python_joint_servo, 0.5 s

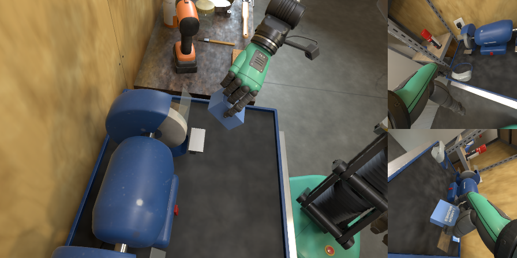R joints 41 114 -42 124 98 -28 -22, 444 -398 1085, 34 -23 -91, 79 60 14, 36, tips 15 13 124, 15 82 125, 6 45 63, -10 42 56, -22 41 51. L joints 116 9 -78 82 74 -97 71, 491 -75 1255, 0 0 -100, -100 0 0, 96, tips 15 12 123, 21 -106 124, 4 -106 125, -13 -107 122, -28 -104 102. Torso joints 304. Camera 769 -170 1534, -39 -41 -83, -78 62 6
right.servo_j([0.708, 1.981, -0.729, 2.164, 1.705, -0.487, -0.384])
right.gripper.move(0.036)
right.move_thumb(0.015, 0.013, 0.124)
right.move_index(0.015, 0.082, 0.125)
right.move_middle(0.006, 0.045, 0.063)
right.move_ring(-0.010, 0.042, 0.056)
right.move_little(-0.022, 0.041, 0.051)
left.servo_j([2.029, 0.157, -1.365, 1.431, 1.299, -1.693, 1.232])
left.gripper.move(0.096)
left.move_thumb(0.015, 0.012, 0.123)
left.move_index(0.021, -0.106, 0.124)
left.move_middle(0.004, -0.106, 0.125)
left.move_ring(-0.013, -0.107, 0.122)
left.move_little(-0.028, -0.104, 0.102)
torso.move(0.304)

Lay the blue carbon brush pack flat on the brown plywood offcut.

right.servo_j([0.731, 1.732, -0.688, 1.681, 2.078, -0.879, -0.499])
right.gripper.move(0.021)
right.move_thumb(0.016, 0.024, 0.123)
right.move_index(0.016, 0.070, 0.124)
right.move_ring(-0.010, 0.042, 0.057)
right.move_little(-0.021, 0.041, 0.051)
left.servo_j([2.030, 0.156, -1.365, 1.430, 1.299, -1.693, 1.232])
